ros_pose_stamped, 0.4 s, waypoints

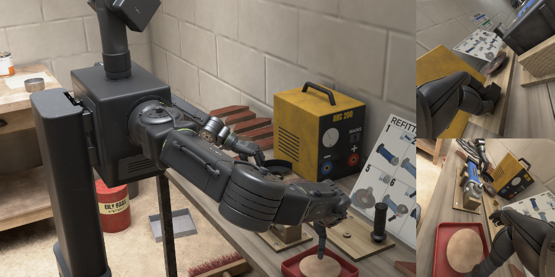R 400 -338 90, 0 0 -100, 60 80 0, 81, tips 13 -22 96, 18 101 97, 3 102 98, -11 102 95, -24 98 78. L 527 159 29, 32 -21 -92, -57 74 -37, 0, tips 13 -33 104, 17 -45 105, 3 -42 105, -11 -44 103, -24 -47 92. Base. Camera -284 -1181 856, 39 82 -41, 89 -45 -5
right_pose: {position: {x: 0.4002, y: -0.3379, z: 0.0897}, orientation: {x: 0.315, y: 0.949, z: 0.001, w: 0.002}}
right_gripper: {position: 0.0806}
right_thumb: {thumb_x: 0.0129, thumb_y: -0.0225, thumb_z: 0.0960}
right_index: {index_x: 0.0179, index_y: 0.1010, index_z: 0.0967}
right_middle: {middle_x: 0.0033, middle_y: 0.1019, middle_z: 0.0978}
right_ring: {ring_x: -0.0108, ring_y: 0.1022, ring_z: 0.0947}
right_little: {little_x: -0.0235, little_y: 0.0977, little_z: 0.0782}
left_pose: {position: {x: 0.5274, y: 0.1586, z: 0.0289}, orientation: {x: -0.327, y: 0.925, z: -0.158, w: 0.117}}
left_gripper: {position: 0.0000}
left_thumb: {thumb_x: 0.0132, thumb_y: -0.0326, thumb_z: 0.1039}
left_index: {index_x: 0.0172, index_y: -0.0453, index_z: 0.1052}
left_middle: {middle_x: 0.0031, middle_y: -0.0418, middle_z: 0.1048}
left_ring: {ring_x: -0.0106, ring_y: -0.0441, ring_z: 0.1026}
left_little: {little_x: -0.0236, little_y: -0.0471, little_z: 0.0921}
base: {forward: 0.0000, left: 0.0000, turn_left: 0.000}

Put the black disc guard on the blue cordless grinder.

right_pose: {position: {x: 0.3999, y: -0.3381, z: 0.0898}, orientation: {x: 0.315, y: 0.949, z: 0.001, w: 0.002}}
right_gripper: {position: 0.0793}
right_thumb: {thumb_x: 0.0120, thumb_y: -0.0230, thumb_z: 0.0963}
right_middle: {middle_x: 0.0034, middle_y: 0.1024, middle_z: 0.0984}
right_little: {little_x: -0.0237, little_y: 0.0983, little_z: 0.0770}
left_pose: {position: {x: 0.5274, y: 0.1586, z: 0.0429}, orientation: {x: -0.327, y: 0.925, z: -0.158, w: 0.114}}
left_thumb: {thumb_x: 0.0142, thumb_y: -0.0472, thumb_z: 0.0984}
left_index: {index_x: 0.0170, index_y: -0.0367, index_z: 0.1019}
left_middle: {middle_x: 0.0037, middle_y: -0.0382, middle_z: 0.1031}
left_ring: {ring_x: -0.0107, ring_y: -0.0424, ring_z: 0.1019}
left_little: {little_x: -0.0227, little_y: -0.0451, little_z: 0.0910}
base: {forward: 0.0000, left: 0.0002, turn_left: 0.000}
